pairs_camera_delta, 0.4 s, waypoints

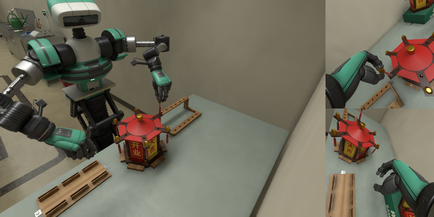R -276 158 584, 1 82 57, 97 -14 18, 28, tips 15 25 124, 24 68 125, 6 68 125, -10 40 66, -21 40 60. L -16 -47 844, -1 88 47, -54 -40 74, 12, tips 15 -34 124, 24 -61 125, 6 -61 125, -10 -43 56, -22 -42 51. Base. Camera 689, -1 -83 -55

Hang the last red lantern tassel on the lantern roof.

R: position x=+0 y=+0 z=+0 grip=-1 thumb thumb_x=+0 thumb_y=+0 thumb_z=+0 middle middle_x=+0 middle_y=+0 middle_z=+0 ring ring_x=+0 ring_y=+1 ring_z=-1 little little_x=+0 little_y=+0 little_z=+0 | L: position x=+0 y=+19 z=+11 rotation rx=+0.5 ry=+0.2 rz=-0.4 grip=-12 thumb thumb_x=+1 thumb_y=-7 thumb_z=-2 index index_x=+0 index_y=+4 index_z=-2 middle middle_x=+1 middle_y=+4 middle_z=-2 ring ring_x=+0 ring_y=+0 ring_z=+0 little little_x=+1 little_y=+0 little_z=+1 | base forward=+0 left=+0 turn_left=+0.0
